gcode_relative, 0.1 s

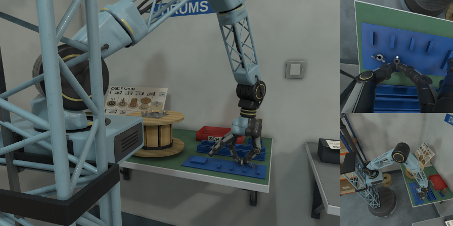R 590 -361 852, 0 7 -100, 0 100 7, 0, tips 0 -12 176, 30 123 158, 0 11 178, -30 124 158. Base. Camera -392 -372 1231, 93 30 -20, 30 -95 -1

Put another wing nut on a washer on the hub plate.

G91 G1 X0.1 Y-0.1 Z2.4 A0.0 B0.0 C0.0 S0.3
M100 (thumb) 0.0 1.5 -0.6
M100 (index) 0.0 -1.8 1.0
M100 (middle) 0.0 -2.2 -1.2
M100 (ring) 0.0 -2.0 1.5
